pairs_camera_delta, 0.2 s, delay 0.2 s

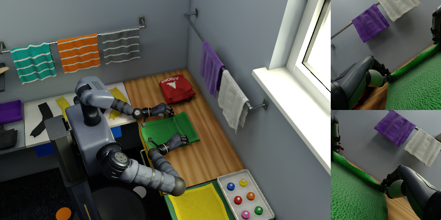R 115 176 1985, 70 9 71, 49 -78 -39, 0, tips 16 39 124, 22 51 126, 4 49 127, -12 47 122, -28 49 109. L 44 32 2120, 82 32 47, -56 62 55, 0, tips 16 -41 125, 22 -54 127, 3 -48 125, -12 -47 122, -28 -49 109. Base. Camera 2397, -1 -69 -73

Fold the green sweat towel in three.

R: position x=+0 y=+0 z=+0 thumb thumb_x=+4 thumb_y=+39 thumb_z=-22 index index_x=-3 index_y=-22 index_z=-11 middle middle_x=+1 middle_y=-14 middle_z=-8 ring ring_x=+0 ring_y=+0 ring_z=+0 little little_x=+0 little_y=+1 little_z=+0 | L: position x=+0 y=+0 z=+0 rotation rx=+0.0 ry=+0.0 rz=+0.1 thumb thumb_x=+5 thumb_y=-41 thumb_z=-25 index index_x=-4 index_y=+25 index_z=-13 middle middle_x=+2 middle_y=+12 middle_z=-6 ring ring_x=+0 ring_y=-1 ring_z=+0 little little_x=+0 little_y=+0 little_z=+0 | base forward=+0 left=+0 turn_left=+0.0
